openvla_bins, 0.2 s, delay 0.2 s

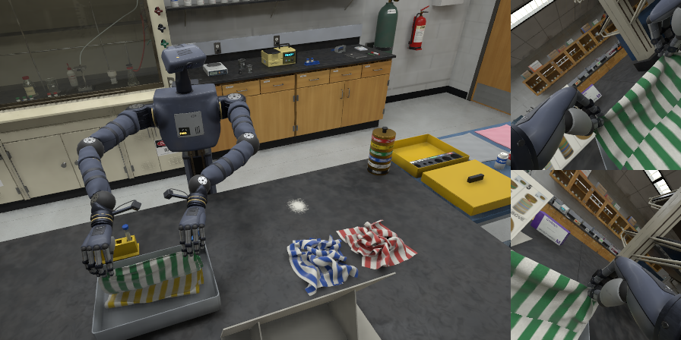R -422 292 946, 15 99 1, 15 -1 -99, 0, tips 16 39 125, 23 50 126, 4 49 125, -13 47 121, -28 48 109. L -205 248 1003, 2 100 1, 6 -1 100, 0, tips 16 -40 125, 22 -53 126, 5 -51 126, -13 -47 122, -28 -49 109. Base. Camera 899, -5 -85 -52

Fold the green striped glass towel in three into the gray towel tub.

132 142 127 121 128 128 0 128 128 128 128 128 128 128 128 128 128 128 128 128 128 128 131 142 127 121 129 128 0 128 128 128 128 128 128 128 128 128 128 128 128 128 128 128 128 128 128
